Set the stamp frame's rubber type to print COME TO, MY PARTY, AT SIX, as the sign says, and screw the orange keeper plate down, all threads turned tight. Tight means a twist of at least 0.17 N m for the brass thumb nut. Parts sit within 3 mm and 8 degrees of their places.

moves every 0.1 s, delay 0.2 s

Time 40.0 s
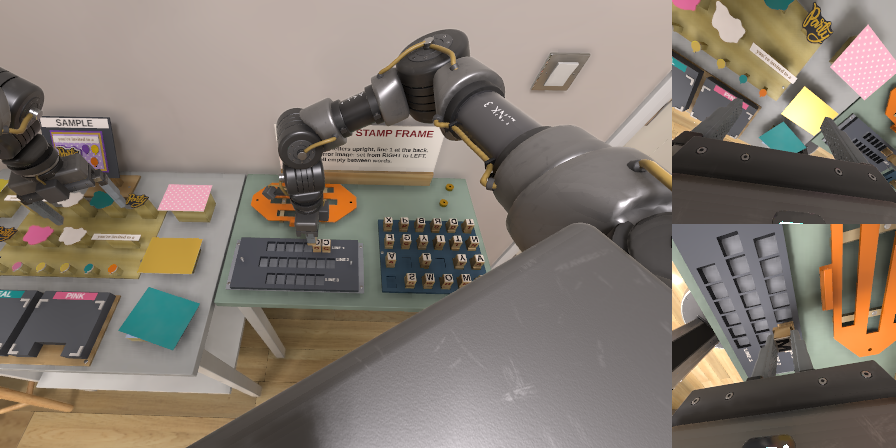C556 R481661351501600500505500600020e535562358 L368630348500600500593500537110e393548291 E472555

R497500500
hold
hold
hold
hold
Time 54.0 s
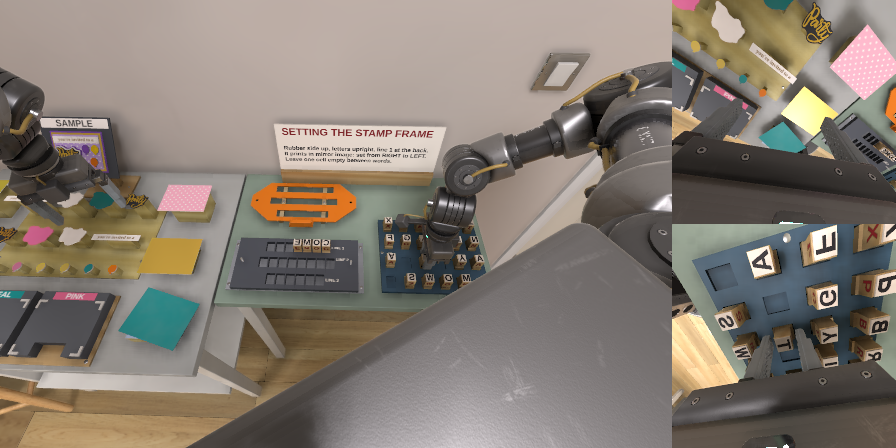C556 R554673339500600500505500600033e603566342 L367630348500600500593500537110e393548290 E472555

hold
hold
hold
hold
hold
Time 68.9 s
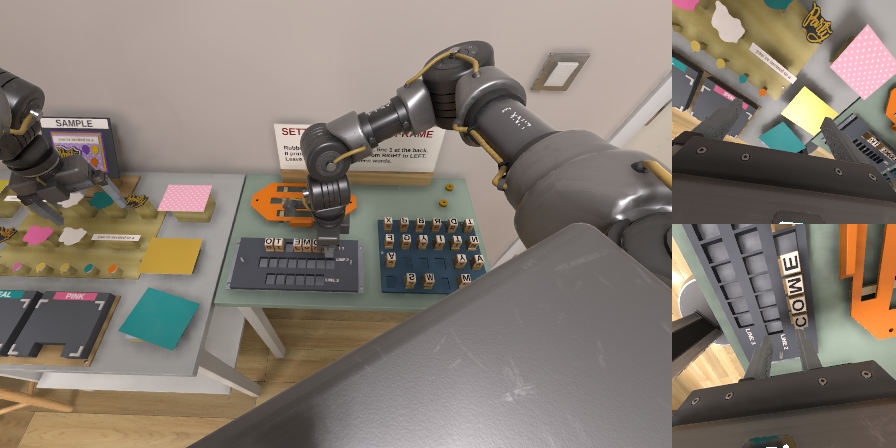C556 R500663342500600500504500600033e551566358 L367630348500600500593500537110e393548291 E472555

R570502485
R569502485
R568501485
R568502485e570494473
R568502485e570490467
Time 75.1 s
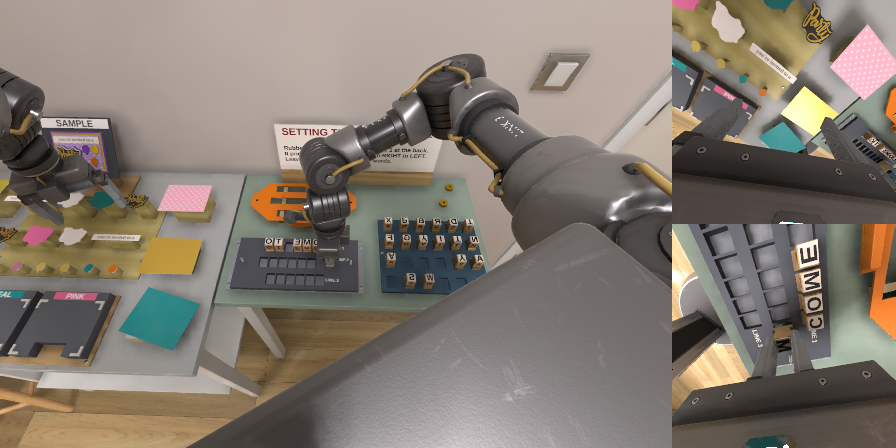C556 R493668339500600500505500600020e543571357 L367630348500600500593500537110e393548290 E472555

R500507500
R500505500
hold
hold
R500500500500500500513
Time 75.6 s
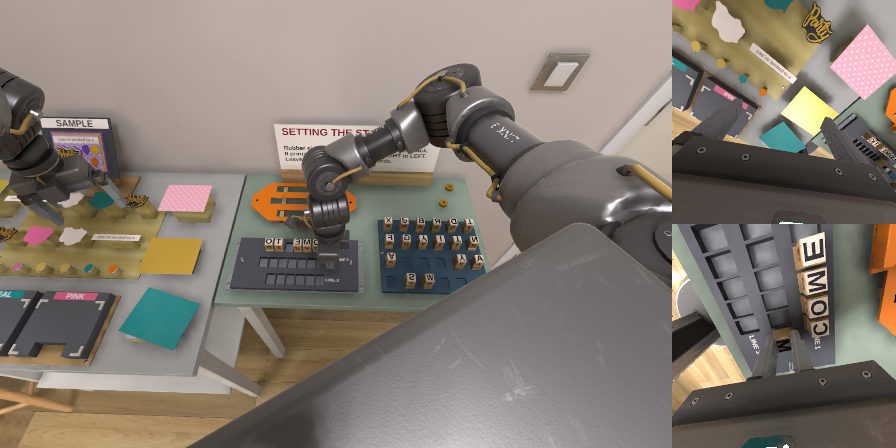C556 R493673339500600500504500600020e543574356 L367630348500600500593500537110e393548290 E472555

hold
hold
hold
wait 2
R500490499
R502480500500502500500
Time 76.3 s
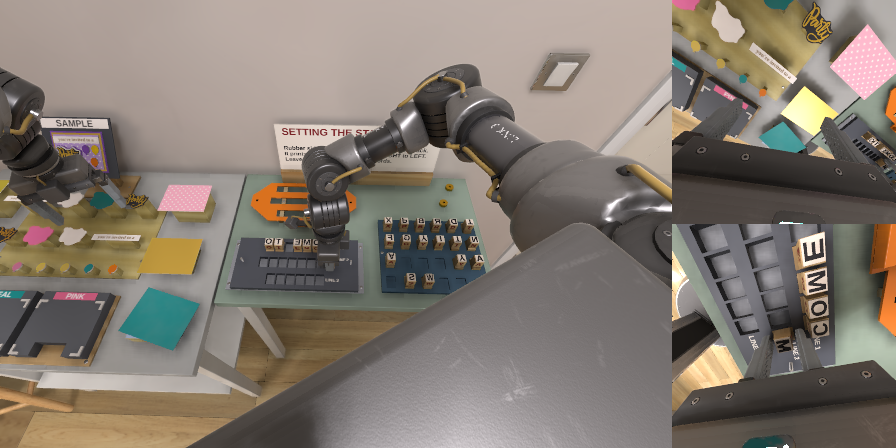C556 R493673339500600500504500600033e543574356 L367630348500600500593500537110e393548290 E472555

R509474502500513500500
R519476504500525500500
R528485507500538500500
R533495508500546500500e535498500
R535501509500551500500e537501498
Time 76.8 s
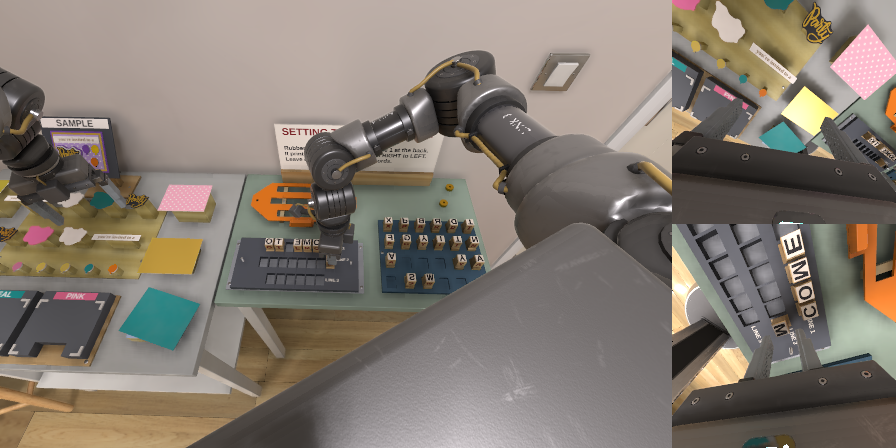C556 R497664340500600500521500598033e548569358 L367630348500600500593500537110e393548291 E472555

R534502509500552500500e537500497
R534502508500552500500
R534502508500552500500
R534502508500551500500
R535502508500552499500
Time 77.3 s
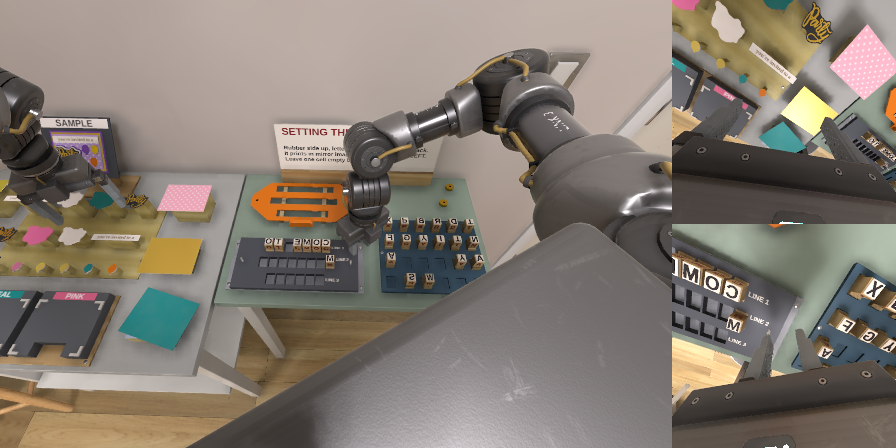C556 R515663344500600500591500541033e571568356 L367630348500600500593500537110e393548290 E472555

R534501508500551499500
R534501508500551500500
R534501508500552500500e534495488
R534502508500551500500
R534502509500551500500
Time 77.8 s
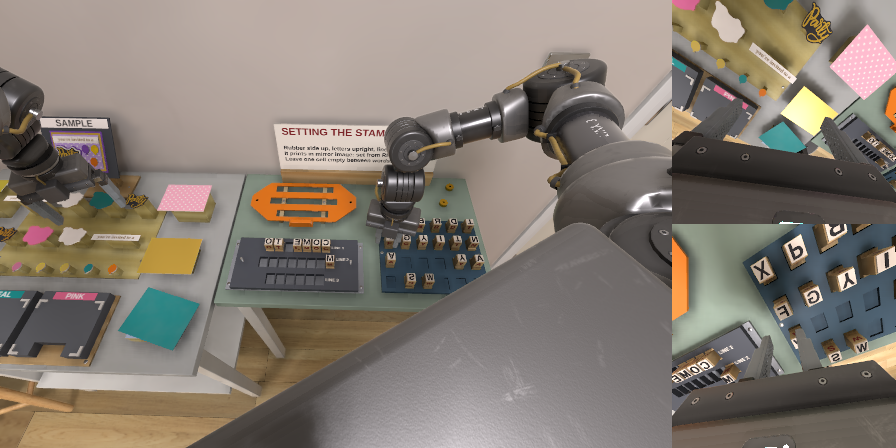C556 R530664348500600500593500463033e585569351 L367630348500600500593500537110e393548290 E472555

R534502509500551500500
R533501508500549500500
R529501507500544500500
R522501505500533500500
R514500504500522500500
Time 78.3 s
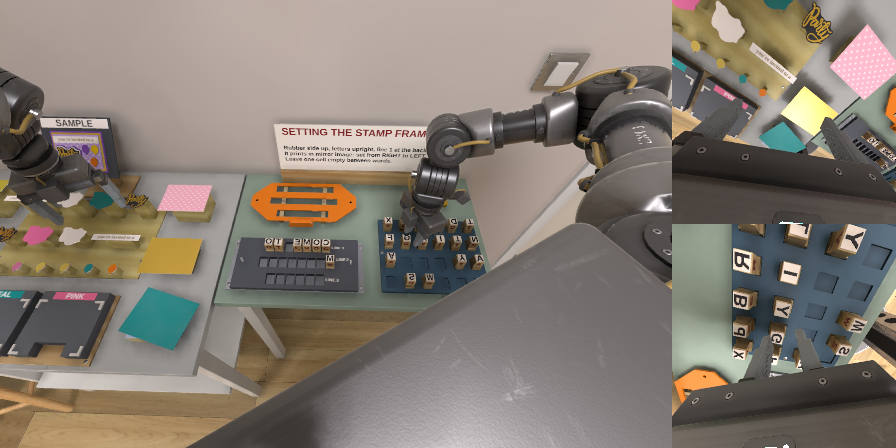C556 R549665352500600500524500403033e603567342 L367630348500600500593500537110e393548290 E472555

R507500502500512500500
R503500500
R501500500500501500500
hold
hold
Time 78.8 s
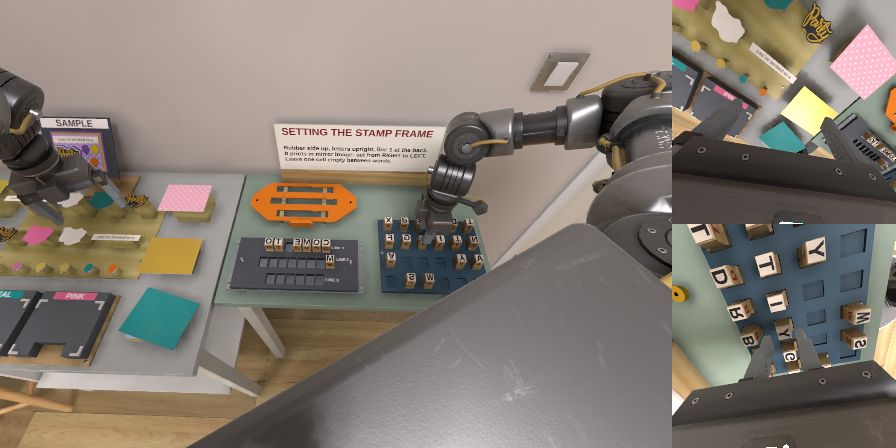C556 R554665353500600500495500400033e606566340 L367630348500600500593500537110e393548290 E472555

hold
R500509499
R500518499e495506502
R500521500
R500516500
R500509500
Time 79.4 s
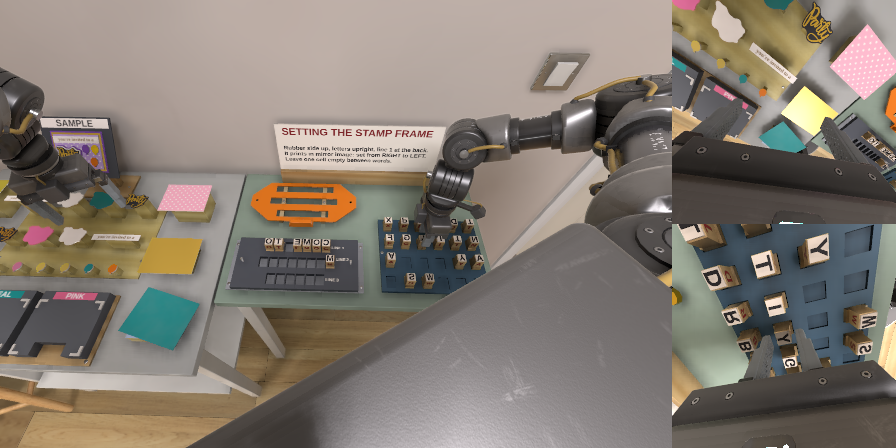C556 R554670353500600500496500400033e604568341 L367630348500600500593500537110e393548291 E472555

hold
R500500500
R500500500500500500467
hold
hold
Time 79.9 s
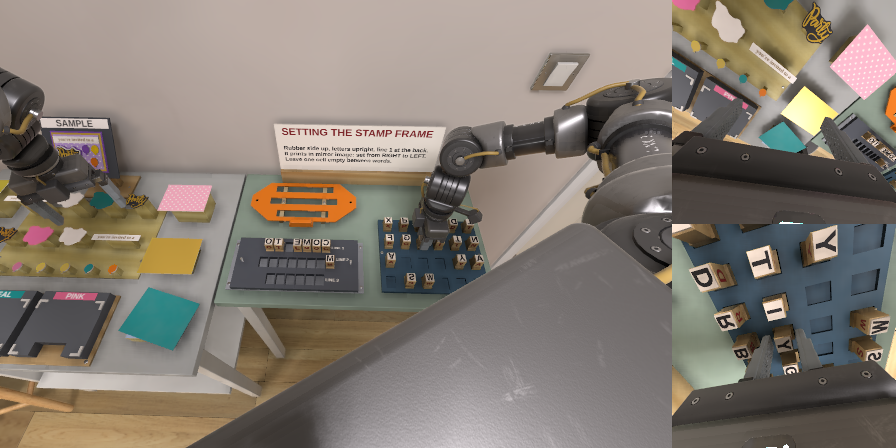C556 R554673353500600500496500400033e604570341 L367630348500600500593500537110e393548291 E472555

hold
hold
hold
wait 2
R500489499
R499477499500499500500
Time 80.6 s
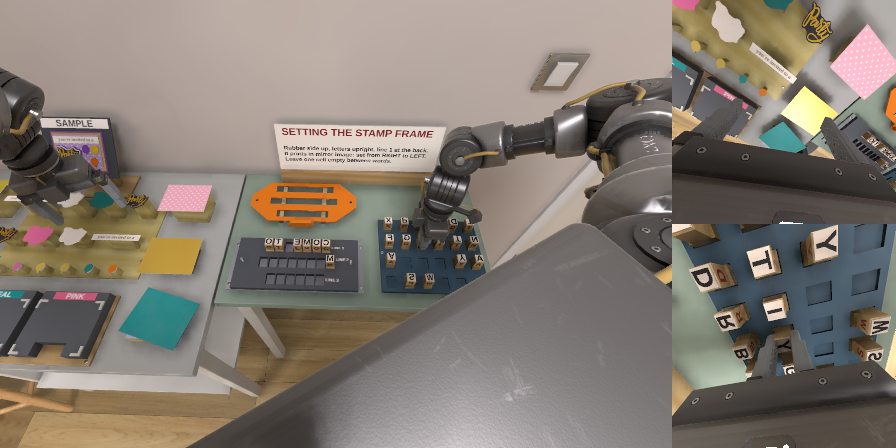C556 R554673353500600500495500400020e604570341 L367630348500600500593500537110e393548290 E472555

R494463499500493500500
R487459497500485499500
R475470494500469499500
R466488492500456499500e473498518
R461500491500448500500e465502520
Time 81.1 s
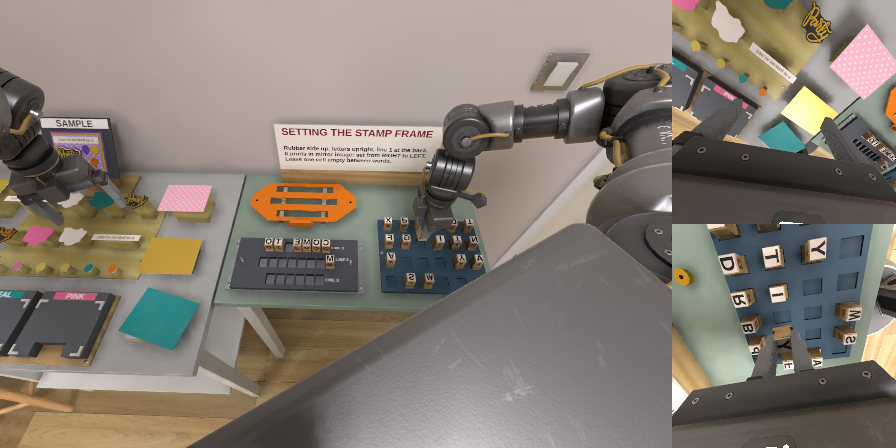C556 R551659353500600500509500400020e605564341 L367630348500600500593500537110e393548291 E472555

R461502492500447500500e463503519
R461502491500447500500
R461502491500447500500
R461502490500448500500e457498516
R460503490500447500500e455495515
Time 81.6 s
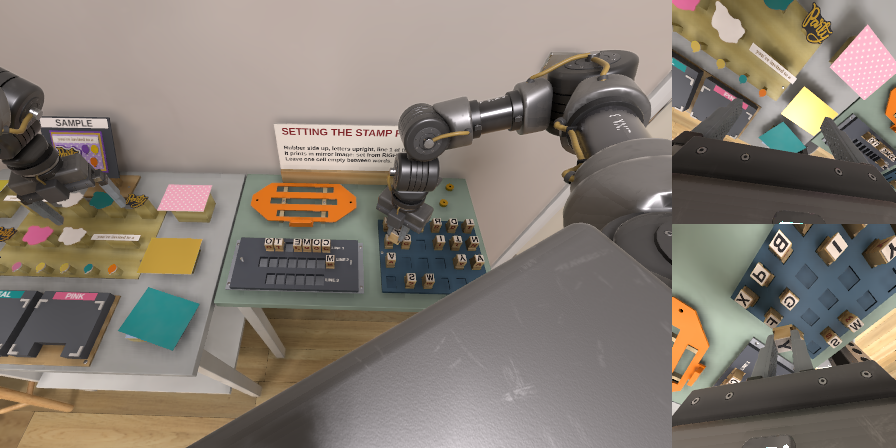C556 R532658349500600500583500444020e589565350 L367630348500600500593500537110e393548290 E472555

R460502492500447500500e455497512
R460502492500446500500e457500509
R461502491500447500500
R461502491500447500500
R462502491500447500500
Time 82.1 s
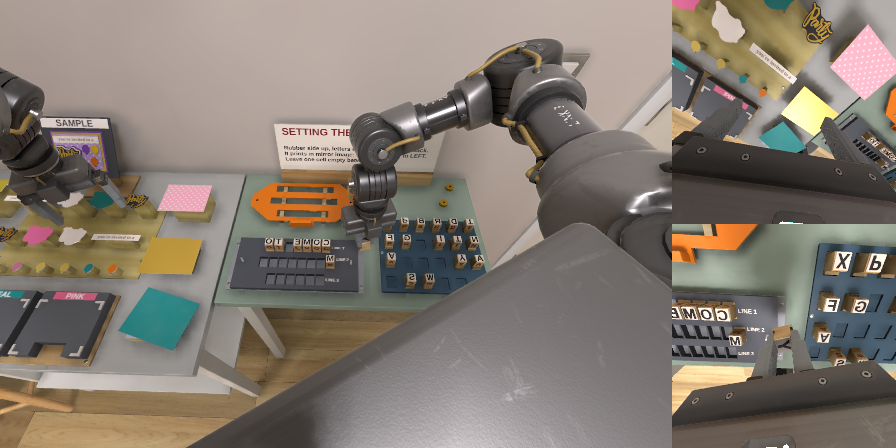C556 R510660344500600500591500541020e563565358 L367630348500600500593500537110e393548290 E472555

R461502491500447501500
R463502491500450501500e459497499
R466501492500454500500
R475501495500465500500
R484501496500478500500
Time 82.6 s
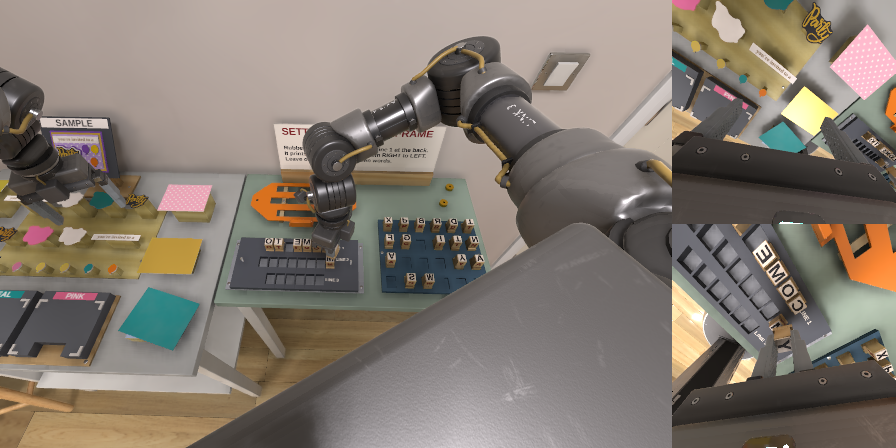C556 R493661341500600500535500594020e546565359 L367630348500600500593500537110e393548290 E472555

R493500498500489500500
R497500499500494500500
R499500500
R499500500500499500500
hold
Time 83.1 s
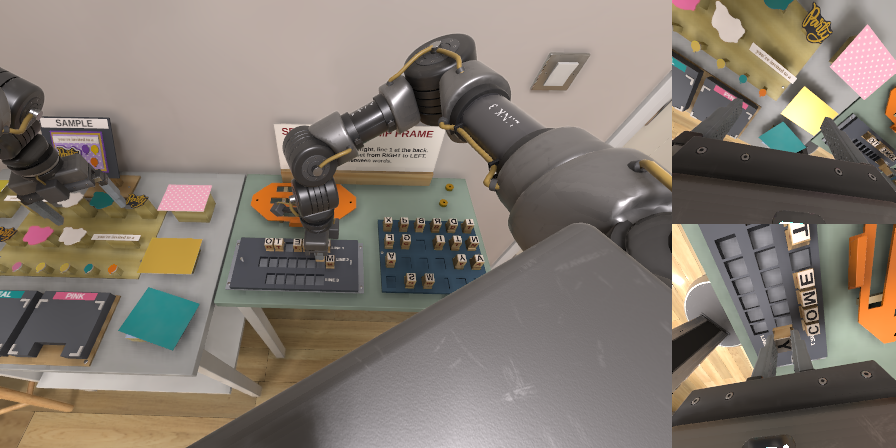C556 R487661339500600500505500600020e537564358 L367630348500600500593500537110e393548290 E472555

hold
hold
R500510500
R500519500
R501522499
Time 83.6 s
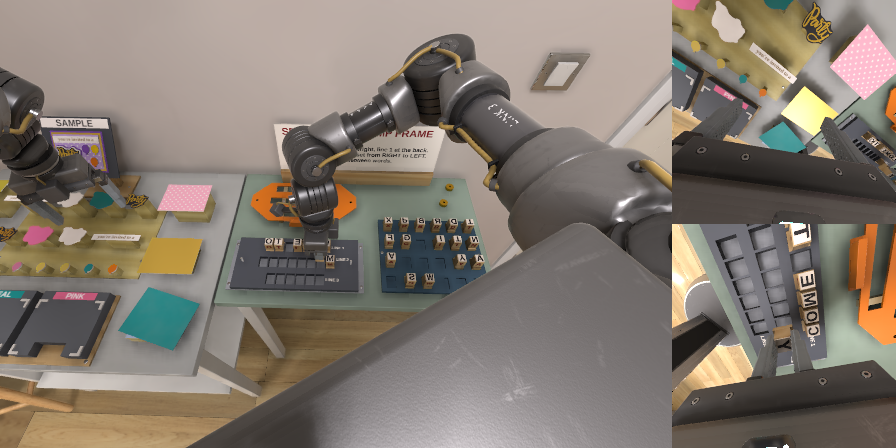C556 R487661340500600500505500600020e537564358 L367630348500600500593500537110e393548290 E472555

R500517500
R500513499
R500510500
R500508500
R500507500
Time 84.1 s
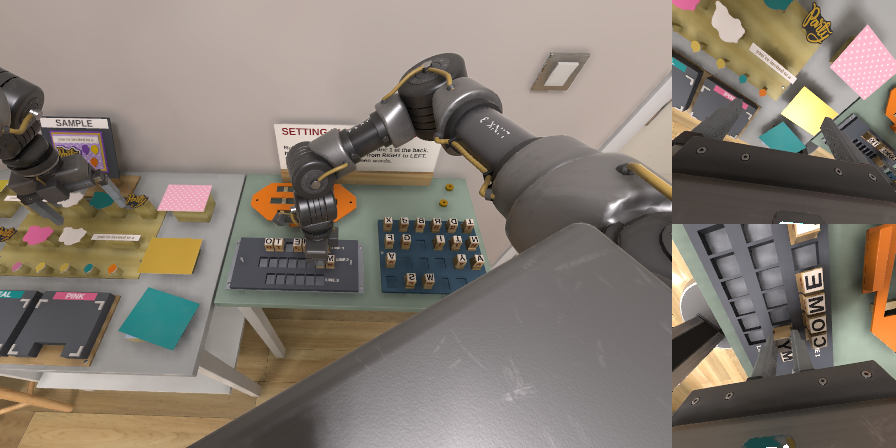C556 R487670339500600500505500600020e536570357 L367630348500600500593500537110e393548290 E472555

hold
hold
R500501500
hold
hold
R501500500500499500513
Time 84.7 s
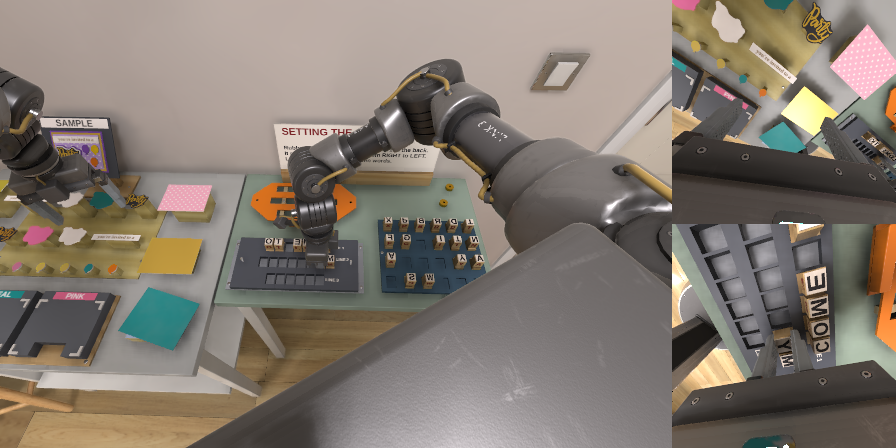C556 R487672340500600500505500600020e536572356 L367630348500600500593500537110e393548291 E472555

hold
R500500500500500500500
hold
R500500499
hold
hold
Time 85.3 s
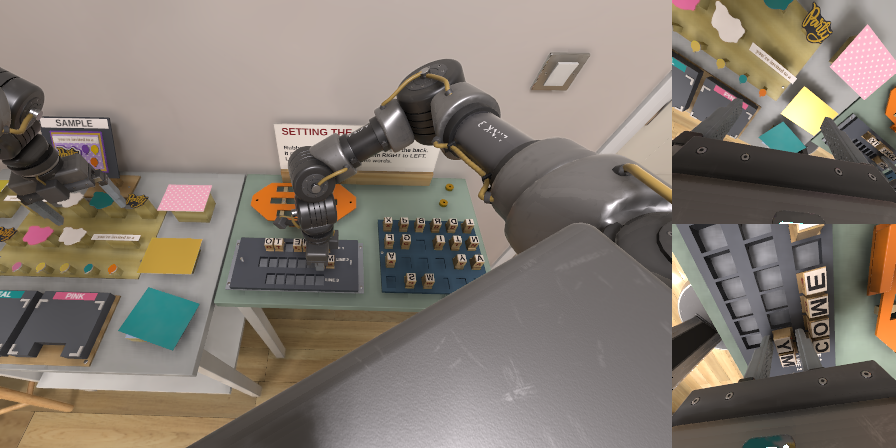C556 R487672340500600500505500600033e536572356 L367630348500600500593500537110e393548290 E472555

hold
R500490500
R501480501500502500500
R508474505500512500500
R517476509500525500500
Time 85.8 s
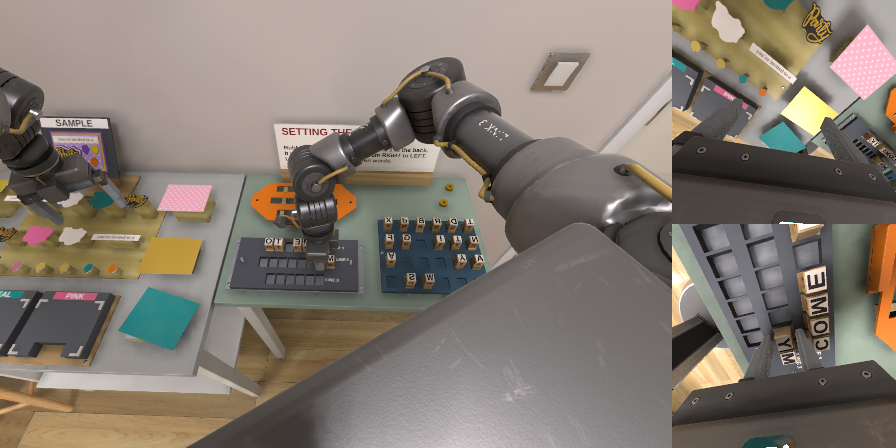C556 R487670339500600500505500600033e536571356 L367630348500600500593500537110e393548290 E472555

R526485513500538500500
R531495515500547500500e535497503
R532501516500551500500
R532502516500551500500
R531502516500551500500
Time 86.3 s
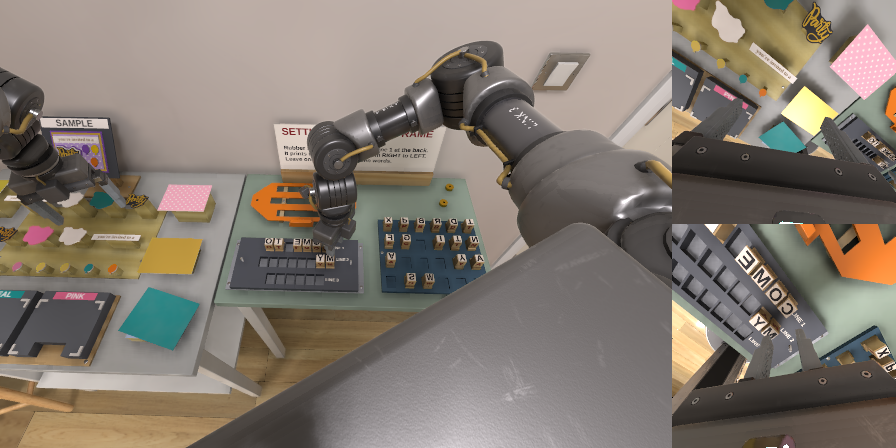C556 R499663346500600500564500577033e551566358 L367630348500600500593500537110e393548290 E472555

R532502516500551500500
R531501517500551500500
R532502516500551500500
R531501516500551500500e531499494
R532502516500551500500e530498493
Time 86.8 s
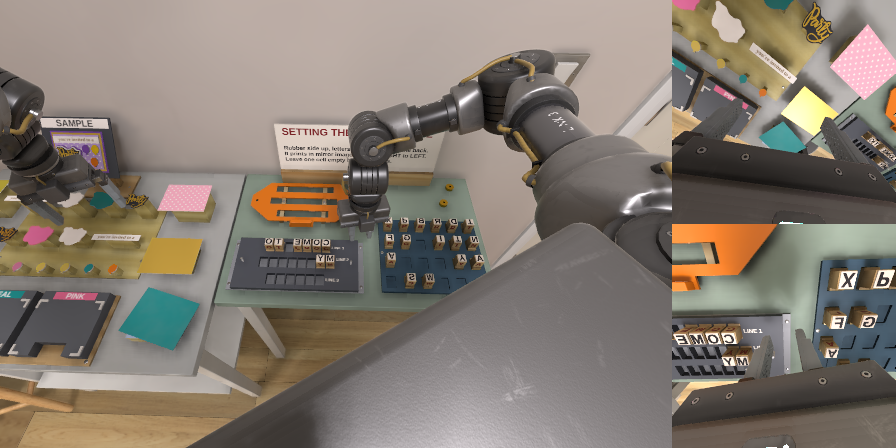C556 R514664353500600500600500507033e566568357 L367630348500600500593500537110e393548291 E472555

R531501516500551500500
R532502516500552500500
R532501516500551500500
R532501516500551500500
R530501516500549500500
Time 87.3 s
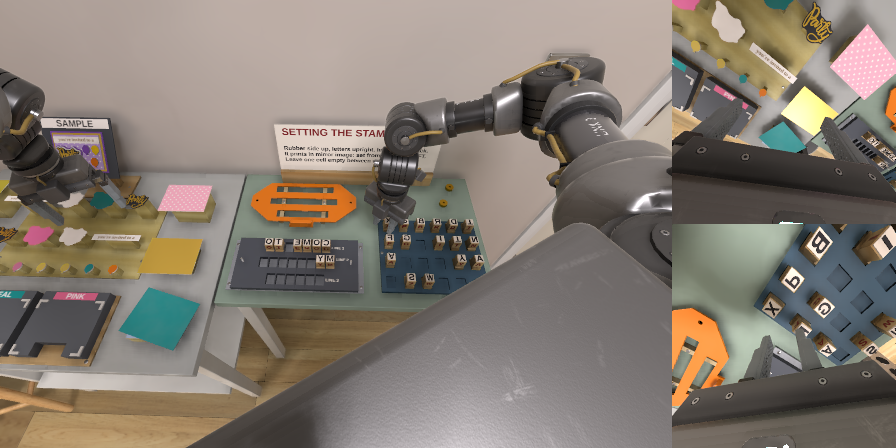C556 R531665361500600500562500421033e585569351 L367630348500600500593500537110e393548291 E472555

R527501514500545500500
R520501510500533500500e512497495
R513501507500521499500
R506500504500511499500
R503499501500505500500
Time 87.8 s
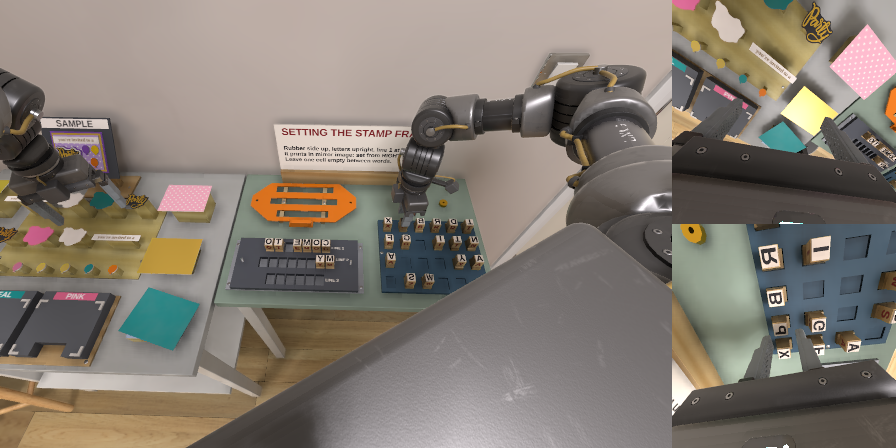C556 R543665367500600500503500400033e593568348 L367630348500600500593500537110e393548291 E472555

R501500500
hold
R500500500500500500500
hold
hold
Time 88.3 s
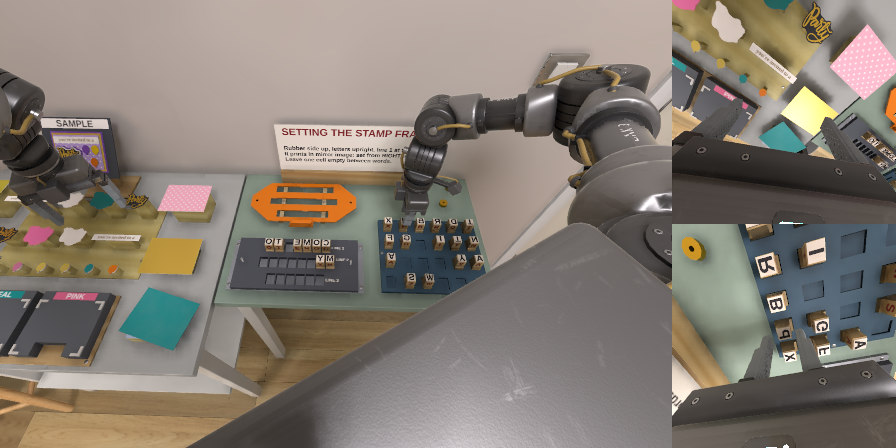C556 R544665368500600500496500400033e594568347 L367630348500600500593500537110e393548291 E472555

R500509500
R500518500
R500521499
R500516500
R500509500
hold
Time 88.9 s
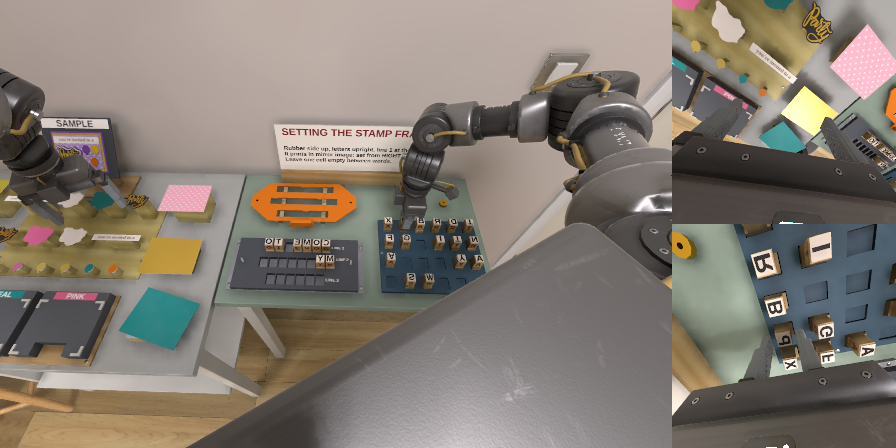C556 R544671368500600500496500400033e592571347 L367630348500600500593500537110e393548291 E472555

hold
R500499499500500500467
hold
hold
hold
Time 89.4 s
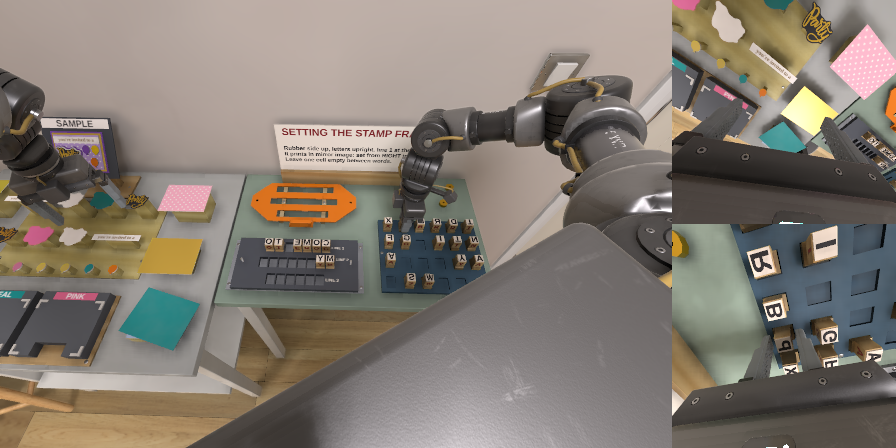C556 R544673368500600500496500400033e592572347 L367630348500600500593500537110e393548291 E472555

hold
hold
R500489500
R499477500
R493464498500495500500
R485459493500486500500
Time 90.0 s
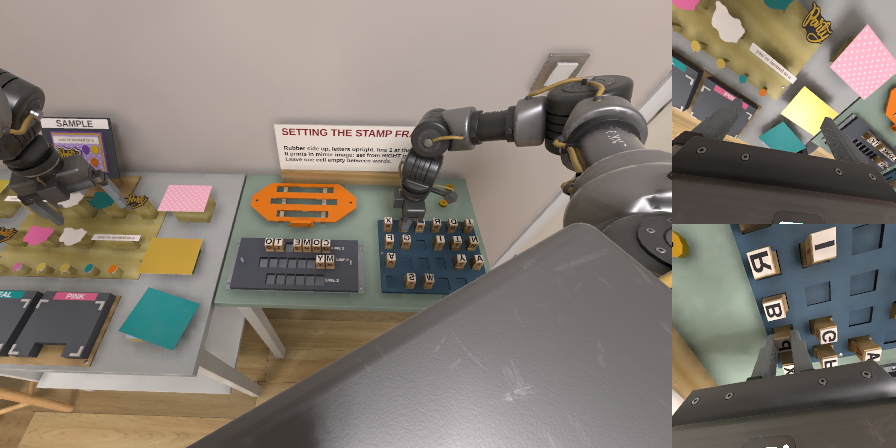C556 R544672367500600500496500400020e592572347 L367630348500600500593500537110e393548290 E472555

R473471488500470499500
R465488485500456499500e473496513
R460500483500448499500e467500514
R460502484500447500500e464500513
R459503483499447500500e463500512
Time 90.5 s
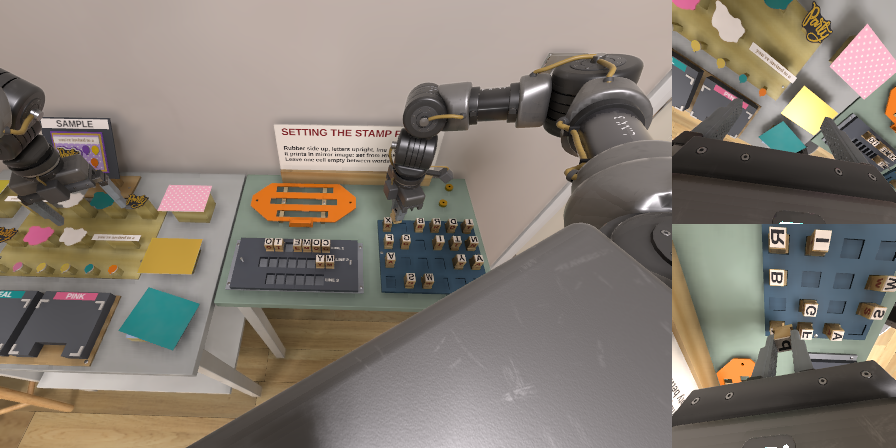C556 R534658364500600500532500405020e588565351 L367630348500600500593500537110e393548291 E472555

R460503483499447500500e459495512
R460502483500446500500e457493511
R460502483500447501500e458495508
R460502483500447500500e459497506
R460502483500447500500
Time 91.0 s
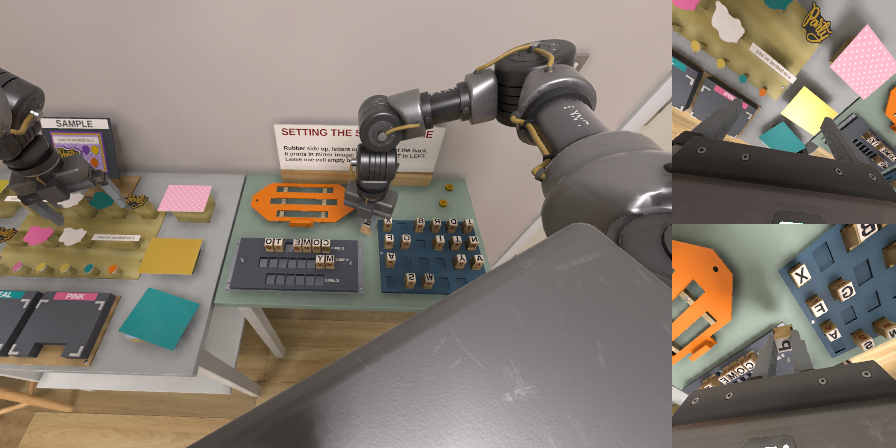C556 R514659356500600500595500468020e568564357 L367630348500600500593500537110e393548291 E472555

R462502483500447500500
R460502483500447500500
R460502483500447501500
R460502483500447501500
R463502484500449500500e457494494
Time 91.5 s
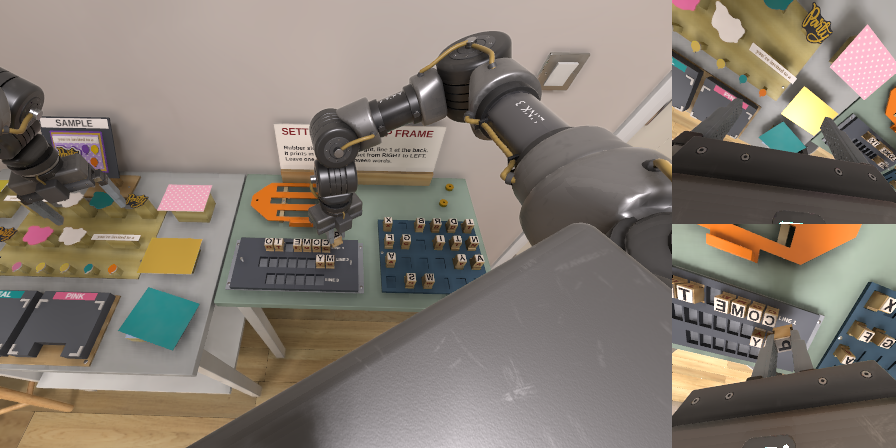C556 R495660348500600500583499555020e547563359 L367630348500600500593500537110e393548290 E472555

R465502486500453500500e461496493
R475501489500466500500e474500494
R484500493500478500500
R492500497500488500500
R496500499500494500500
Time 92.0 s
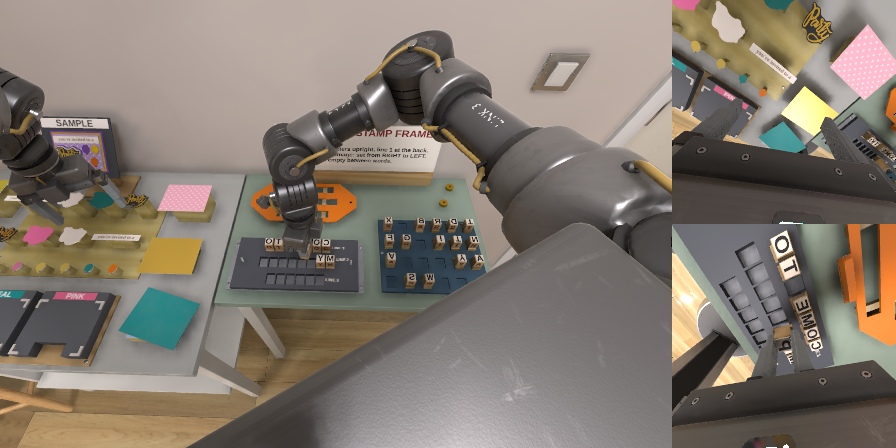C556 R477661341500600500514500599020e527562356 L367630348500600500593500537110e393548291 E472555

R498500499500497500500
R499500499
hold
hold
hold
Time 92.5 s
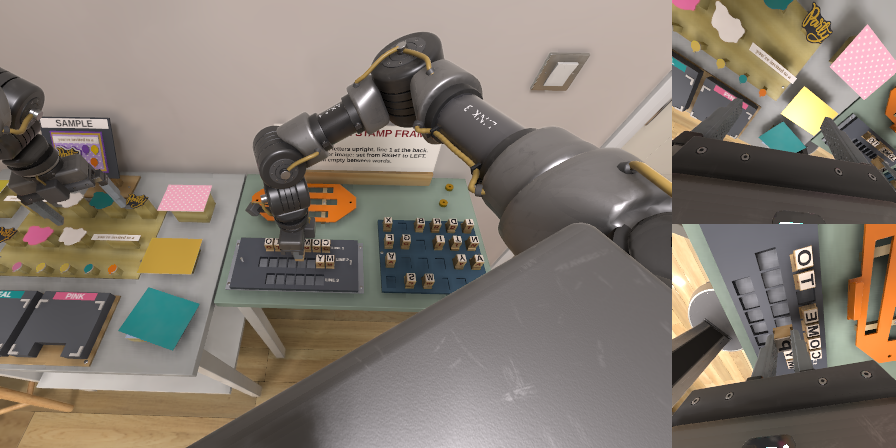C556 R474661340500600500505500600020e525562356 L367630348500600500593500537110e393548290 E472555

R501509499
R501518499
R500521499
R500517501
R500513501
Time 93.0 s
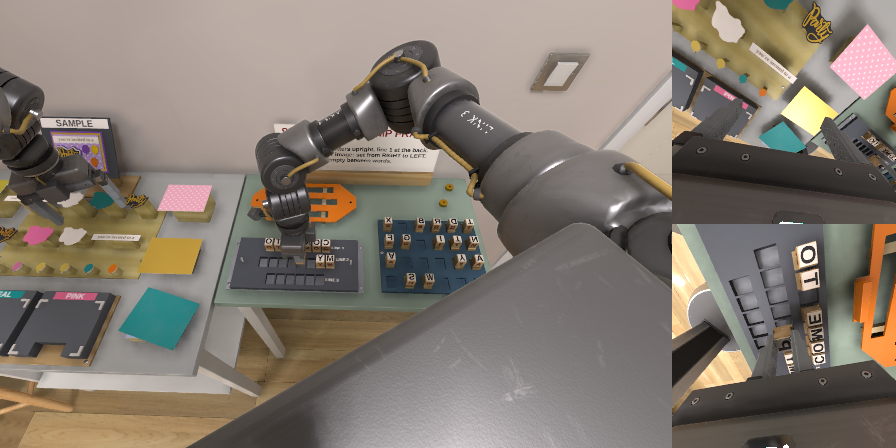C556 R475666340501600500505500600020e525565355 L367630348500600500593500537110e393548291 E472555

R500510500
R500508500
R500508499
hold
hold
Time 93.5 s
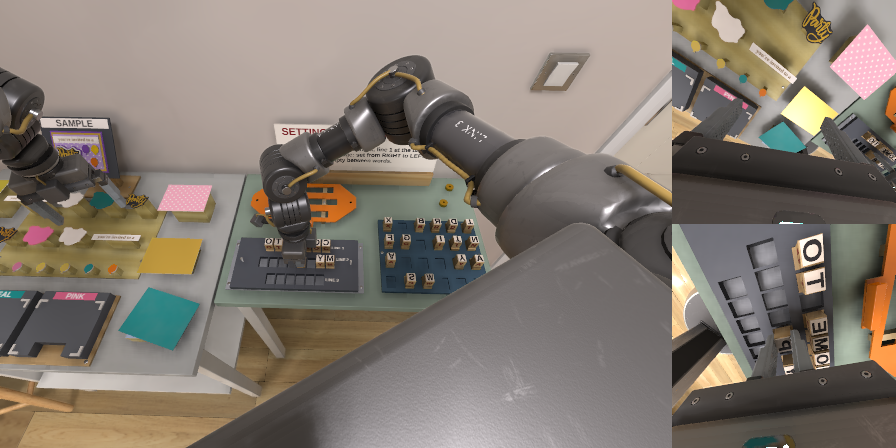C556 R475672340500600500505500600020e524569354 L367630348500600500593500537110e393548291 E472555

hold
R500501500500500500513
hold
hold
hold
hold
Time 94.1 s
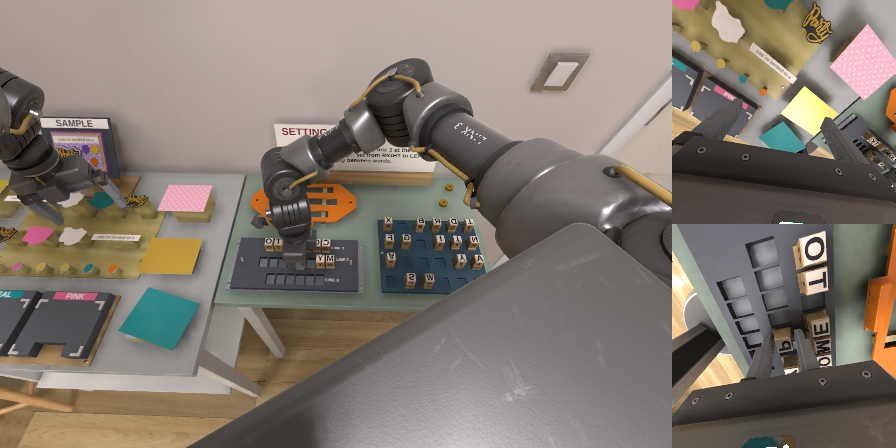C556 R475673340500600500505500600033e524571354 L367630348500600500593500537110e393548291 E472555

hold
R500489500
R503480500
R519474500
R539477499
R557485500
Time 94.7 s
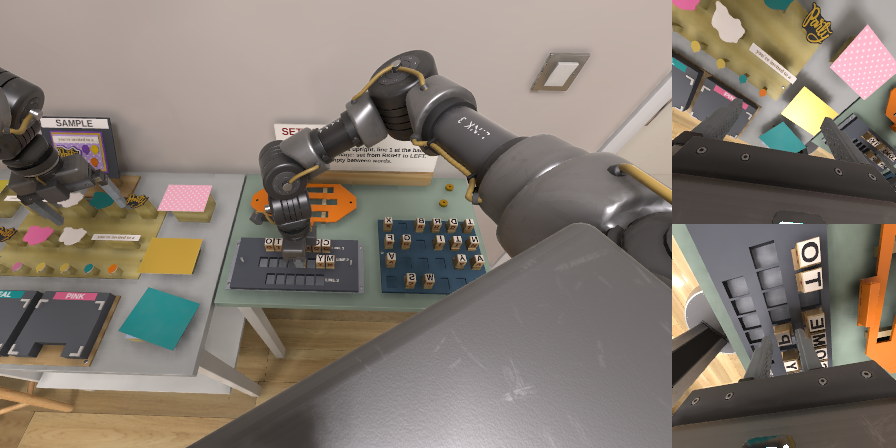C556 R475668340500600500505500600033e525568354 L367630348500600500593500537110e393548290 E472555

R567496500
R572502500
R571502500e569495501
R571502500
R570501500
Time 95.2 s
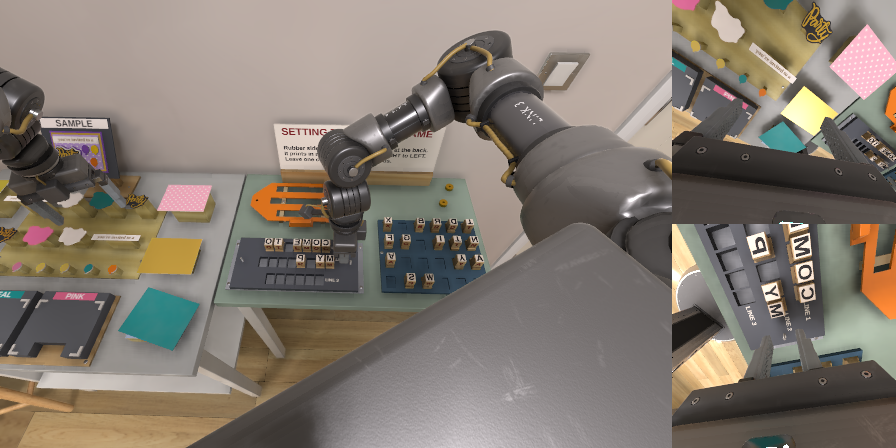C556 R509663339500600500505500600033e557563359 L367630348500600500593500537110e393548290 E472555

R571502499
R572502499
R571502499
R572502500
R572502500e568489457
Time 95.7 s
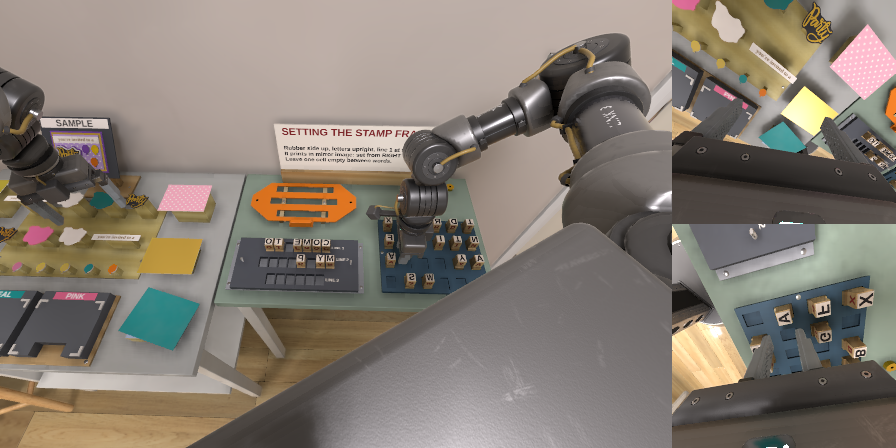C556 R540664339500600500505500600033e587561352 L367630348500600500593500537110e393548290 E472555

R571502500
R567501500
R560501499
R546501500
R530500500
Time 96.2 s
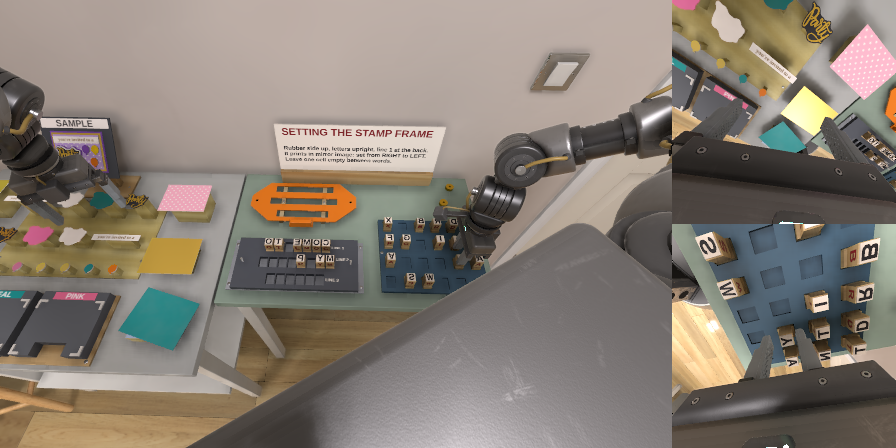C556 R575665338500600500505500600033e619557330 L367630348500600500593500537110e393548291 E472555

R515500501
R506500500
R502500500
hold
hold
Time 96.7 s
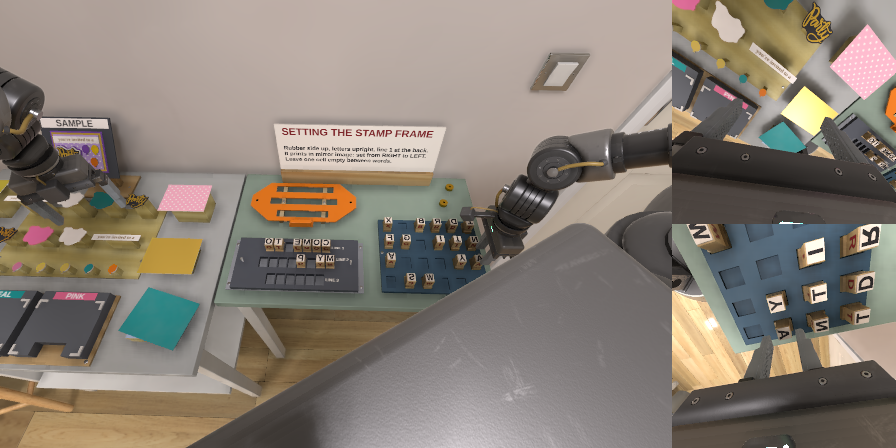C556 R587665338500600500505500600033e629555318 L367630348500600500593500537110e393548290 E472555

hold
hold
R499510500
R499519500500499500500
R499521500
R500515500
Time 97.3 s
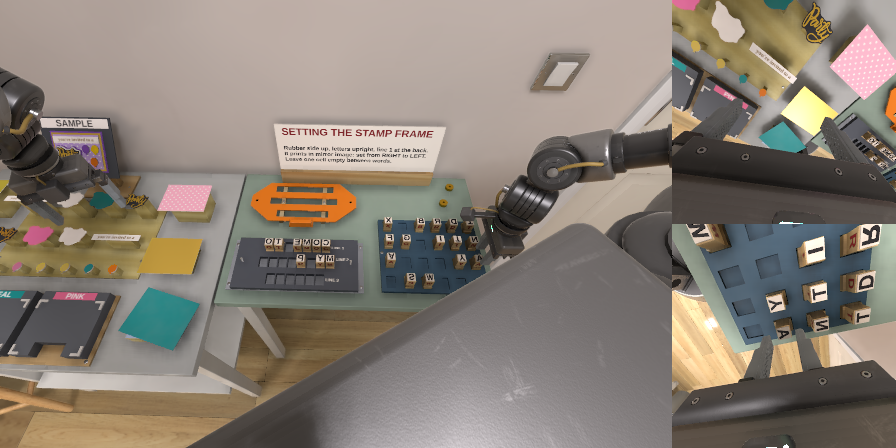C556 R587666338500600500505500600033e628555319 L367630348500600500593500537110e393548291 E472555

R500508500
hold
hold
R500500499500500500467
hold
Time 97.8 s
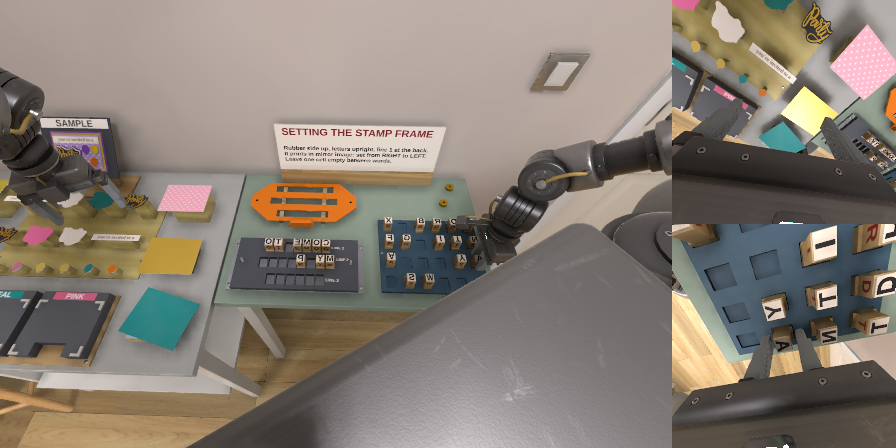C556 R586673338500600500504500600033e625557322 L367630348500600500593500537110e393548290 E472555

hold
hold
hold
hold
R499490500
R498478500
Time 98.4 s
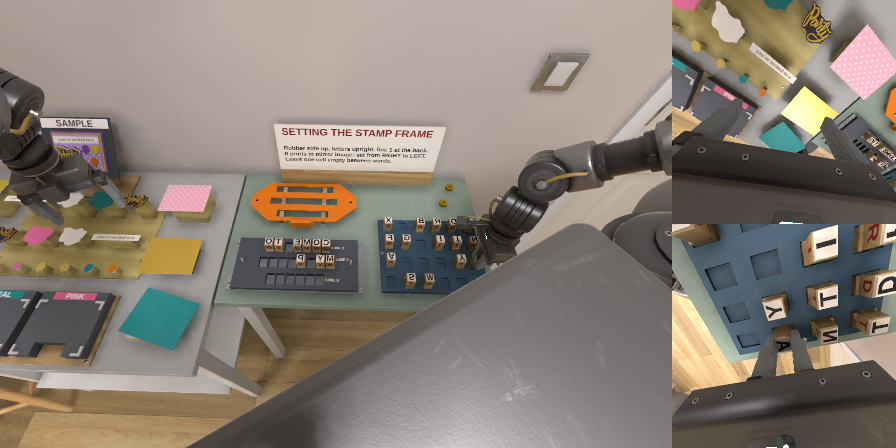C556 R587673338500600500504500600020e625557322 L367630348500600500593500537110e393548290 E472555

R492463500
R481457499
R460469500
R442488501
R431500502
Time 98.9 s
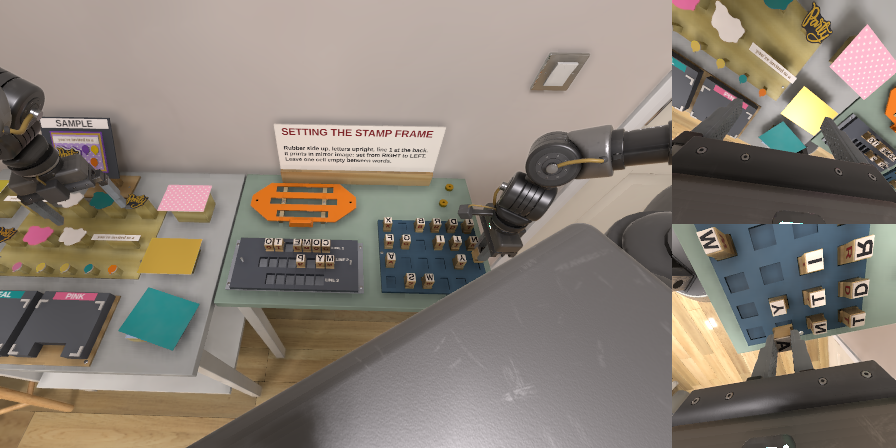C556 R583661338500600501504499600020e628554319 L367630348500600500593500537110e393548291 E472555

R428503501
R429502500
R430502498e429507545
R430502498
R431502500
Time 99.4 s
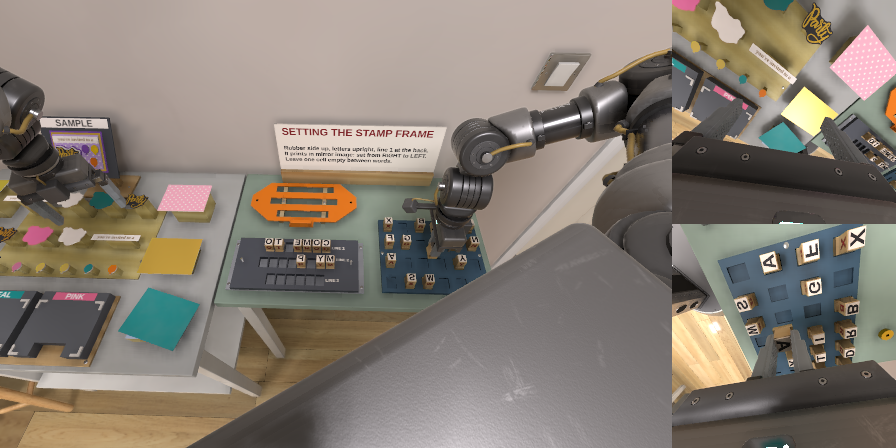C556 R552658339501600500504500600020e604559342 L367630348500600500593500537110e393548290 E472555

R430502501
R430502500
R430502499
R430502499e430503505
R431502500
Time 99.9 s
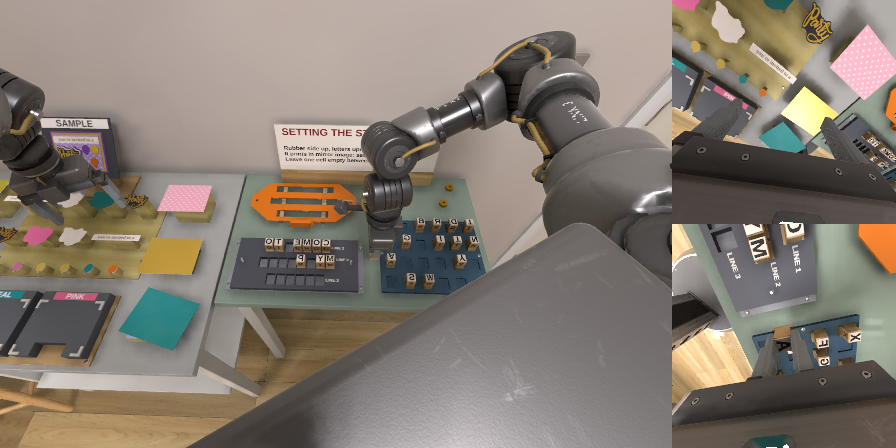C556 R517660339501600500504500600020e567563357 L367630348500600500593500537110e393548290 E472555

R430502500500500501500
R434501500
R442501500
R458501500
R473501500
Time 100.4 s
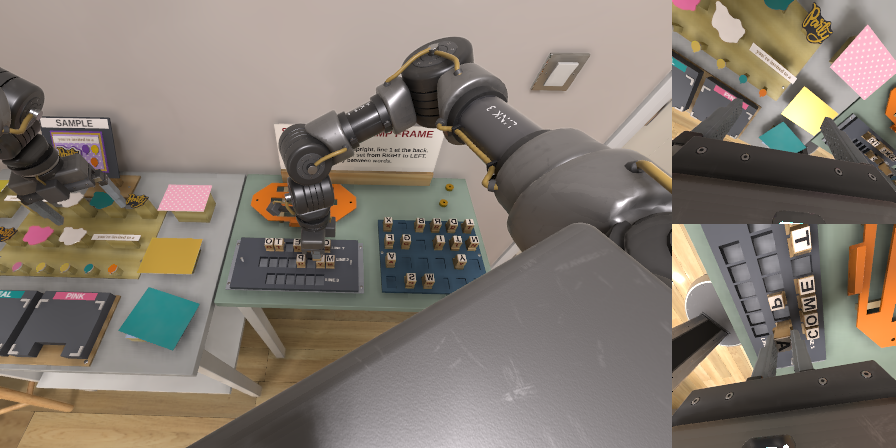C556 R482661340500600500504500600020e534565357 L367630348500600500593500537110e393548290 E472555

R487500500
R493500500
hold
R499500500
hold
